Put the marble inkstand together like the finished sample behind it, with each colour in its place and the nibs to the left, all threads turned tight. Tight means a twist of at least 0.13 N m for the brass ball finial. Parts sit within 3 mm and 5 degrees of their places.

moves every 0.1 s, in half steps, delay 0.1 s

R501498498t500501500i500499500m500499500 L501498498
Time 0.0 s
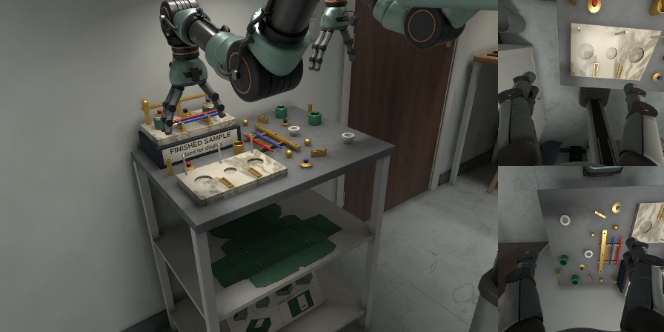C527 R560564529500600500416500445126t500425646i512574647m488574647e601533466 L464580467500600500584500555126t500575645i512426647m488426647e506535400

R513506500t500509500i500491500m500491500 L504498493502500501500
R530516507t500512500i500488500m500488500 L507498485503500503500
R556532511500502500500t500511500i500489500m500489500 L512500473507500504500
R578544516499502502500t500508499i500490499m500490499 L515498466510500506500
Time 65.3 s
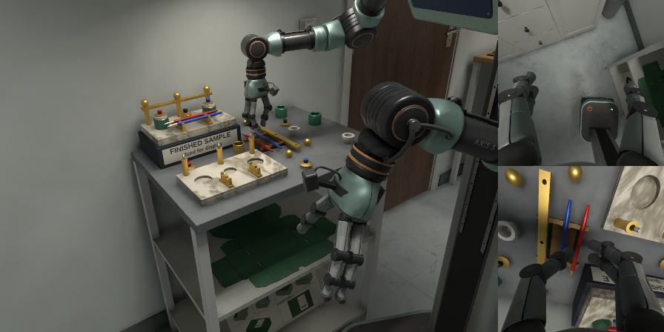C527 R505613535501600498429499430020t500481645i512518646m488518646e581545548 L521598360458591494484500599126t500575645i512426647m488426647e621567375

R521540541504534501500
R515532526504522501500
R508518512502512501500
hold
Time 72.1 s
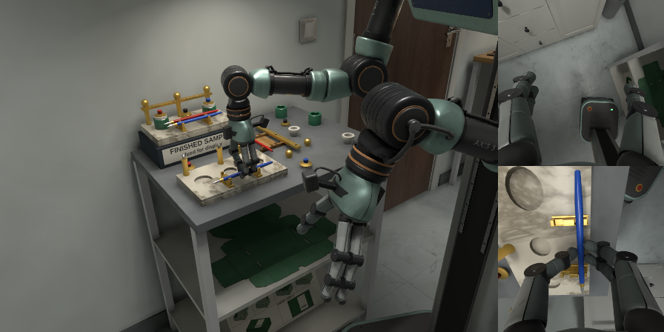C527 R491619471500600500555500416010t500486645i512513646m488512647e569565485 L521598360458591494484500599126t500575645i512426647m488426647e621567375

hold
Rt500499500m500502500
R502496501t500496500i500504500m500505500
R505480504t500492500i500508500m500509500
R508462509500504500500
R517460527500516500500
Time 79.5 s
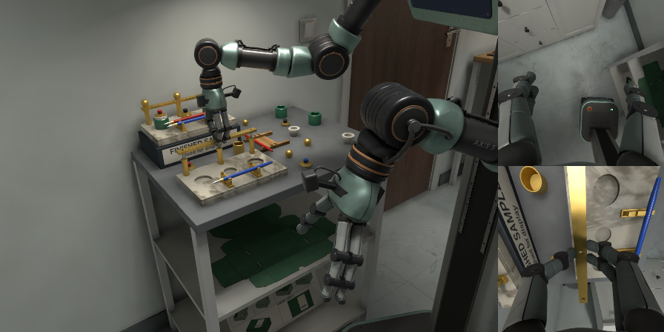C527 R474607498502600497553496415012t500485645i512514646m488514646e552556507 L521598360458591494484500599126t500575645i512426647m488426647e621567375

R503504500
R503506500
R503504500
hold
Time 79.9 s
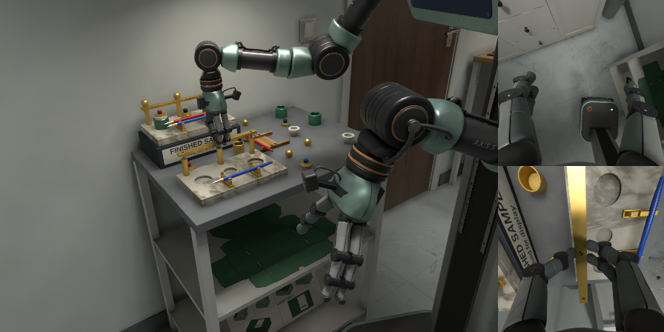C527 R474608499502600497553496415012t500485645i512514646m488514647e552556507 L521598360458591494484500599126t500575645i512426647m488426647e621567375

R501498498
hold
hold
R504498501
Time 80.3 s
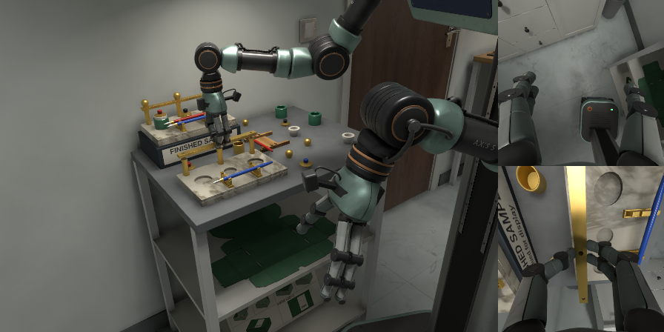C527 R474609499502600497553496415012t500485645i512514646m488514646e552556506 L521598360458591494484500599126t500575645i512426647m488426647e621567375

R505498504
R502498501
R497498497
R500498494
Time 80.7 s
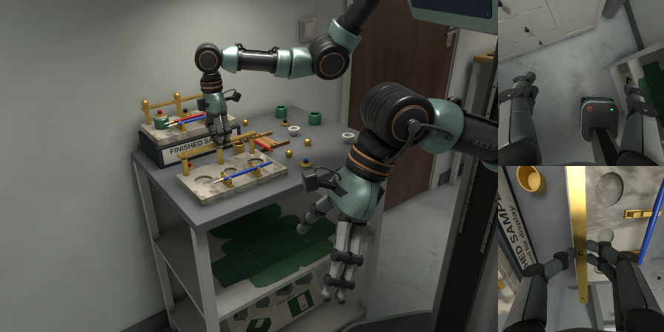C527 R474609499502600497553496415012t500485645i512514646m488514646e552556507 L521598360458591494484500599126t500575645i512426647m488426647e621567375

R502496494
R507496495
R508498499
R506504500
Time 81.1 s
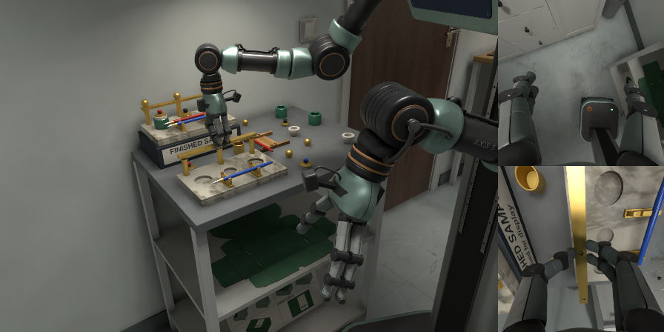C527 R474610498502600497553497415012t500485645i512514646m488514646e552556506 L521598360459591494484500599126t500575645i512426647m488426647e621567375

R503508500
R501506498
hold
hold
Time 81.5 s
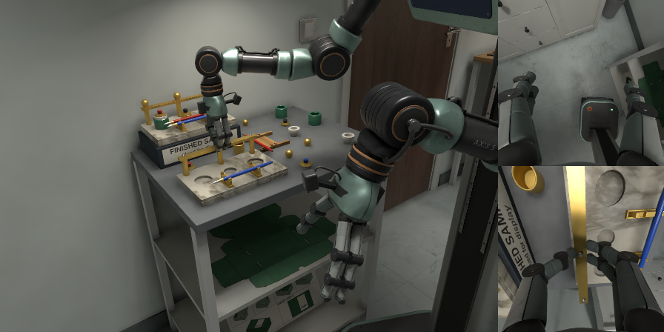C527 R474611499502600497553497415012t500485645i512514646m488514646e552557506 L521598360458591494484500599126t500575645i512426647m488426647e621567375

R503498500t500518492i500485494m500484494
Rt500506498i500495498m500494498
Rt500499500i500501500m500501500
Rt500498500i500502500m500502500
Rt500497500i500503500m500503500
Rt500497500i500504500m500504500
Ri500503500
Rm500503500
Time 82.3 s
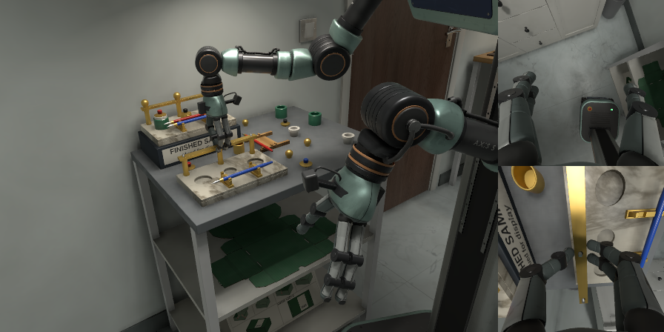C527 R474611499502600497553497415019t500481645i512517646m488517647e552557506 L521598360458591494484500599126t500575645i512426647m488426647e621567375

Rt500499500i500502500
Rt500499500
R503494500m500501500
R502478501t500499500
R505460504502506501500t500502500i500497500m500497499
